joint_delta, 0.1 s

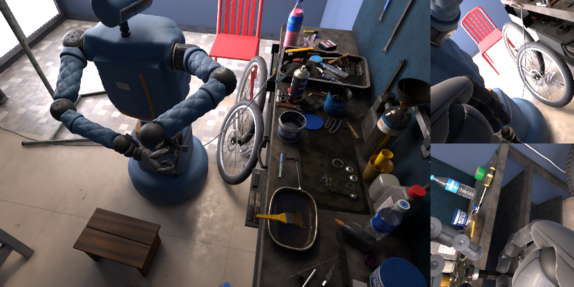R joints 83 -5 -91 71 -84 9 -93, 504 311 85, -42 90 4, 81 40 -44, 0, tips 18 36 107, 24 52 109, 6 45 63, -14 43 56. L joints 124 41 -112 80 131 -115 -139, 507 307 135, 0 0 -100, 100 3 0, 24, tips 17 -27 124, 25 -67 125, 6 -67 125, -13 -40 67. Torso joints 214. Camera 1057 563 876, -63 -13 -76, -20 98 0

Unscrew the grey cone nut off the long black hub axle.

R501499499499499500502500t506515494i499481481m500500500r500500500 L558456415537461500315501t500500500i500500500m500500499r500500499
